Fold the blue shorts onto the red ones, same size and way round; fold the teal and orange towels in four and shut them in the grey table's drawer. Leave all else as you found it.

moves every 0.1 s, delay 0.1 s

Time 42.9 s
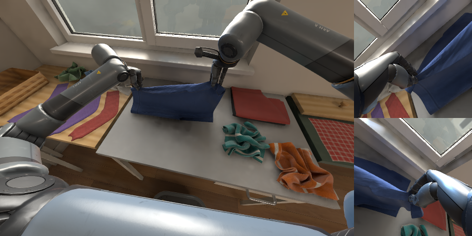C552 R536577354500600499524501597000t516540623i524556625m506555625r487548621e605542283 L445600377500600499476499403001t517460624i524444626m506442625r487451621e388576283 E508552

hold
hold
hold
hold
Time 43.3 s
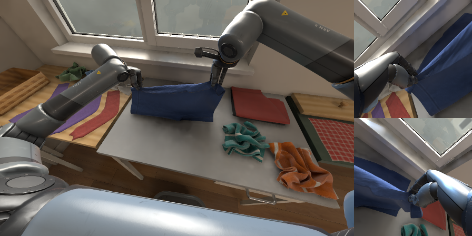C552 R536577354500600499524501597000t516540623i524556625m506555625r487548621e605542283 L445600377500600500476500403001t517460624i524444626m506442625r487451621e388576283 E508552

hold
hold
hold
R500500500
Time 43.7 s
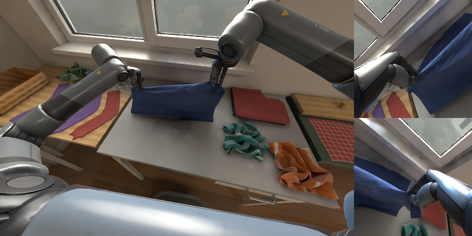C552 R536577354500600499524501597000t516540623i524556625m506555625r487548621e605542283 L445599378500600500476500403001t517460624i524444626m506442625r487451621e388576283 E508552

hold
hold
hold
hold
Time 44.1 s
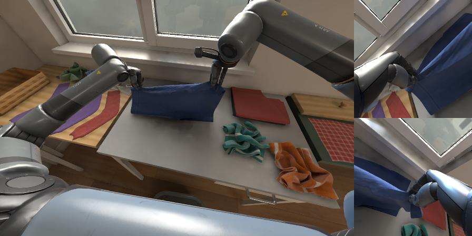C552 R536577354500600499524501597000t516540623i524556625m506555625r487548621e605542283 L445599378500600500476500403001t517460624i524444626m506442625r487451621e388576284 E508552

hold
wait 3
R502502506 L501502503
R504504513 L503504506
R507508519 L504506510
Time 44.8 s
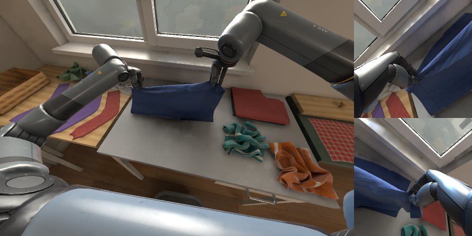C552 R537578356500600499524501597000t516540623i524556625m506555625r487548621e605542284 L445600379500600500476500403001t517460624i524444626m506442625r487451621e388577284 E508552

R509511524 L505508513
R509513526 L505509513
R509514525 L505510513
R509515524501500500500 L505510512
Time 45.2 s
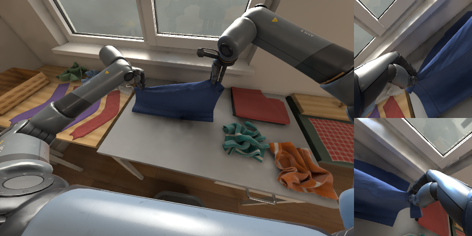C552 R540583367500600499524501597000t516540623i524556625m506555625r487548621e603545286 L447604384500600499476499403001t517460624i524444626m506442625r487451621e392578287 E508552

R508516524 L505510511
R508518523 L504510510
R508520522 L503511509
R508521521 L503511508
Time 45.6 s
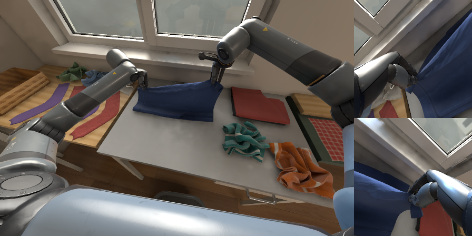C552 R544590377500600499524501597000t516540623i524556625m506555625r487548621e600548288 L449608389500600499476499403001t517460624i524444626m506442625r487451621e396580291 E508552

R507522519 L504511508
R507523517 L503511507
R506525516 L503512506
R505526514 L502512506
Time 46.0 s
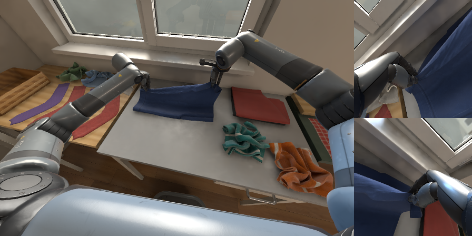C552 R546599385500600499524501597000t516540623i524556625m506555625r487548621e597552291 L451613392500600499476499403001t517460624i524444626m506442625r487451621e399582293 E508552

R505527513 L502512506
R504527512 L502512506
R504527510 L502512505
R503526508 L501512504
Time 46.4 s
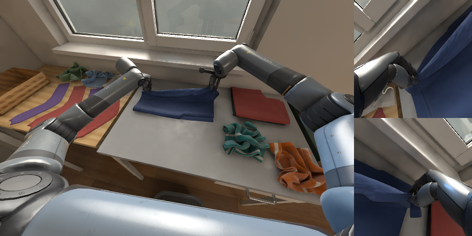C552 R548612391500600499524501597000t516540623i524556625m506555625r487548621e593557293 L452619395500600500477500403001t517460624i524444626m506442625r487451621e401584294 E508552

R502523507 L501511503
R501518505 L500508502
R500513502 L500505501
R501506500
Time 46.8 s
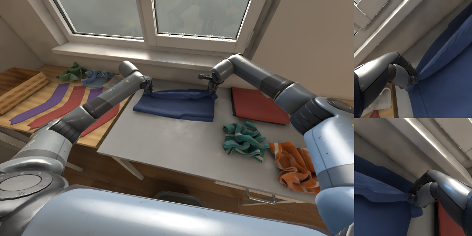C552 R549622394500600499524501597000t516540623i524555625m506555625r487548621e590562294 L452623397500600500477500403001t517460624i524444626m506442625r487451621e403586294 E508552

L500501500
R500499500
hold
hold
hold
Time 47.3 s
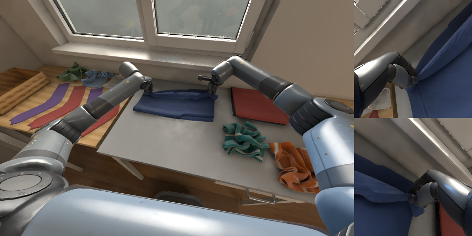C552 R549623394500600500524500597000t516540623i524555625m506555625r487548621e589562295 L452624397500600500477500403001t517460624i524444626m506442625r487451621e403586294 E508552

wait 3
R500502500 L500501500
R501504500 L500502500500501500500
R501506501 L500505501
R500508501 L500507501
R500509500 L500507501
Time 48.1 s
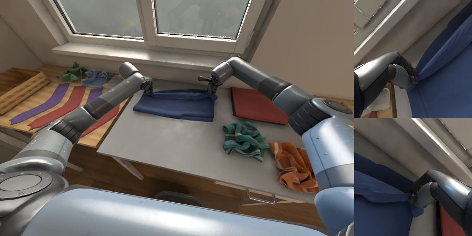C552 R549624395500600500524500597000t516540623i524555625m506555625r487548621e589563295 L452625397500600500476500403001t517460624i524444626m506442625r487451621e404586295 E508552

R501507500501500500500 L500506501
R501505500 L500504501
R501504500 L500503500
R500503500
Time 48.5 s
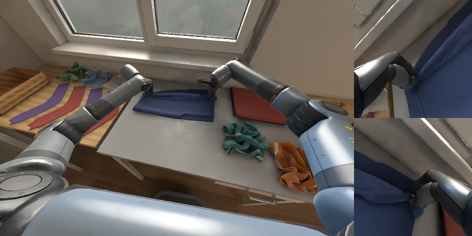C552 R549627395500600501524500597000t516540623i524556625m506555625r487548621e588564295 L452628398500600500476500403001t517460624i524444626m506442625r487451621e404587295 E508552

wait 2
R501500500
hold
L500500500
hold
Rt506534481i498477489m500488494r500502500 Lt505463479i498524488m500511494r500498500
R501500500499500499500t503515493i499493496m500500497r499512501 L501500501501500500500t502484492i499508495m500501498r499491500
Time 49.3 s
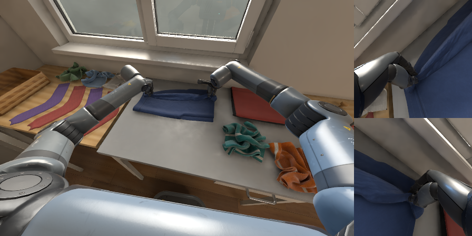C552 R549628395500600500524500597000t516540623i524555625m506555625r487548621e588565295 L452628398500600500476500403001t517460624i524444626m506442625r487451621e404587294 E508552

R501500501t501490500i501512500m500513499r498524502 L501500502t500510499i501488499m500489499r498481501
R501501502t501480501i502518500m500516499r498518500 L500501502t500520500i502484499m500486500r498477501
R500501502t501476501i502518499m500517500r499509499 L501500502t500523501i502483499m500486500r499485500
R500500502t500484500i501510499m500509500r499506499 L502500503t500515501i501490500m500493501r499493499
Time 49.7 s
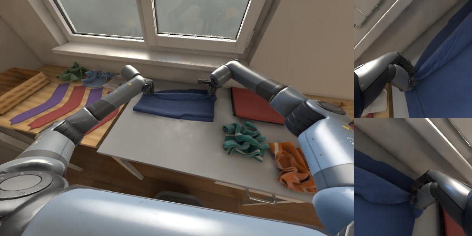C552 R550628395501600500524500597015t517534623i525564625m506565624r486567622e588565295 L452628398500600501476501403016t517466623i525436625m506433624r486434622e405587295 E508552

R500499503t500495500i500502500m500503500 L501500503t500505500i500497500m500498500r500498499
R500499503t499501500 L500500503
R500500503 L501499503t500499500i500501500m500501500
R501500503 L501499503
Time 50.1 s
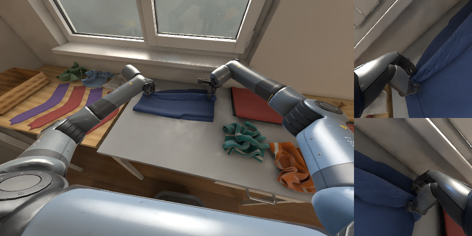C552 R550628396501600500524500597038t517519623i526574625m506574624r485573621e586565296 L453629400500600500476500403038t517481623i526426625m506426625r485427621e406587296 E508552

R502500503 L501500503
R501499504 L501500503
R500499503 L501500503
R500500502
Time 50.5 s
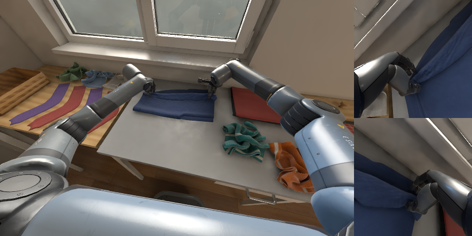C552 R550628398501600499524500597037t516520623i526573625m506573624r485573621e585565296 L453628401500600500476500403037t517480623i526427625m506427625r485427621e407587297 E508552

L500500501
hold
hold
hold
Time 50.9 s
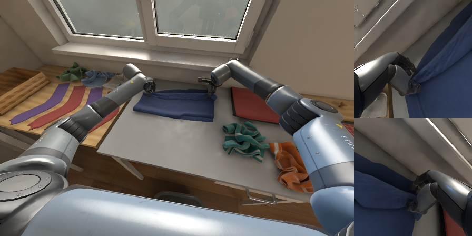C552 R550628399501600500524500597037t516520623i526573625m506573624r485573621e585565297 L453628402500600500476500403037t517480623i526427625m506427625r485427621e408587297 E508552

R500500500502500500500 L500500499502500499500
R500501500504500500500 L500501499503500499500
R500502500506500499500 L500501500505500499500
R501502501508500498500 L501500501507500498500
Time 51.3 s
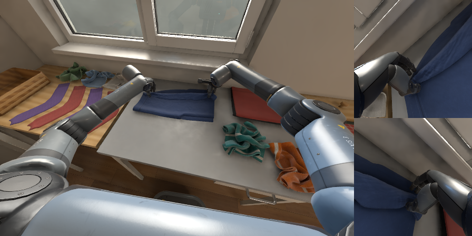C552 R550628399501600504524496597037t516520623i526573625m506573624r485573621e586565296 L453629402501600504476504403037t517480623i526427625m506427625r485427621e407588296 E508552

R502501504508500498500t501500501 L502500504508500498500
R502500508507500498500 L502500508508500498500
R503500510506500499500 L503500510506500498500
R503500512506500499500t500501500 L503500512505500498500
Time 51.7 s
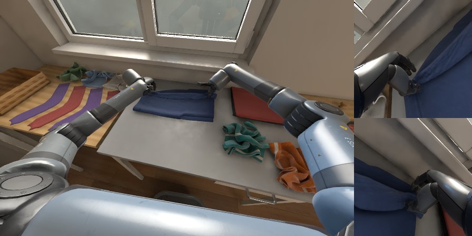C552 R551629401503599514524486596037t517520624i526573625m506573624r485573621e587565295 L454629404503599514476515404037t517480623i526427625m506427625r485427621e406590294 E508552

R503500512504500499500 L504499513504500499500
R504499512502500499500 L504499512502500500500
R503498512t500501499 L504498512501500500500
R503497512501500500500 L503497512
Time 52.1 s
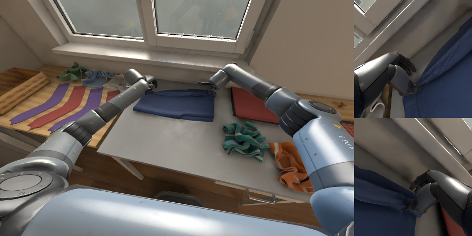C552 R553628407505598520523480595037t517520624i526573625m506573624r485573621e585566296 L456628410505598519476520405037t517480623i526427625m506427625r485427621e409591296 E508552

R503496512 L503497512
R502495511 L504495512
R502495509t500499500 L503494511
R502495507 L502494509
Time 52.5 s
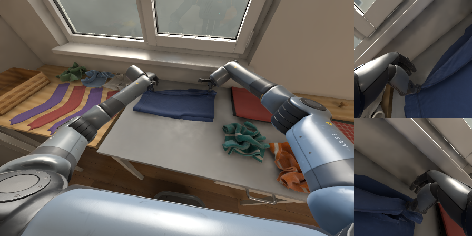C552 R554627412505598520523479595036t517521623i526573625m506573624r485573621e580565298 L457627416505598520477520405037t517480623i526427625m506427625r485427621e414589300 E508552

R502495505 L502495506
R501496503 L501497504
R500497502
R500498501
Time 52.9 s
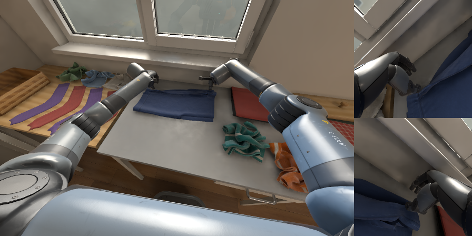C552 R554625414505598520523479595036t517520623i526573625m506573624r485573621e578565299 L458625418505598520477520405037t517480623i526427625m506427625r485427621e416587302 E508552

hold
hold
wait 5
R499497496
R497495492
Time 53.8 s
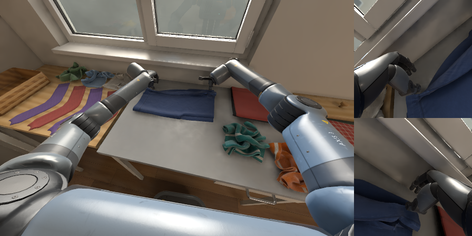C552 R554625414505598521523479595036t517520623i526573625m506573624r485573621e577565299 L458625418505598520477520405037t517480623i526427625m506427625r485427621e416587302 E508552

R495493487499500500500 L500498499
R493490484e515498495
R492489486499500499500e512498495
R493490490
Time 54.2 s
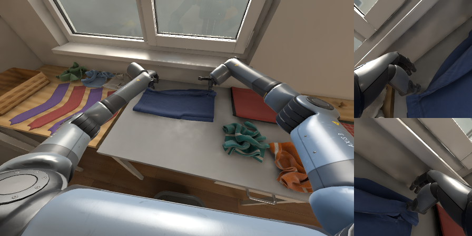C552 R552622410505598521523479595036t517520623i526573625m506573624r485573621e583563297 L458625418505598520477520405037t517480623i526427625m506427625r485427621e416587302 E508552

R495492495
R496494497
R497496498
hold
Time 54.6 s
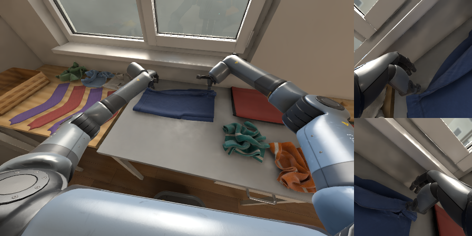C552 R550618407505598520523479595036t517520623i526573625m506573624r485573621e585562297 L458625418505598520477520405037t517480623i526427625m506427625r485427621e416587302 E508552

hold
hold
R499499497501500500500 L503495496501500500500e495498498
R497497492503500500500 L508490492503500500500
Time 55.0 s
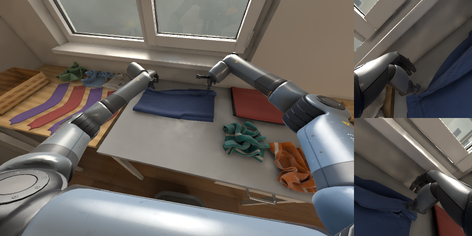C552 R550618406505598520523480595036t517520623i526573625m506573624r485573621e585562297 L458624418505598520477520405037t517480623i526427625m506427625r485427621e416587302 E508552

R494496488504500499500 L514485487504500499500
R493496487504500499500 L519484483504500498500
R494498488504500499500 L522489481505500499500
R494500489505500499500 L525496480505500499500
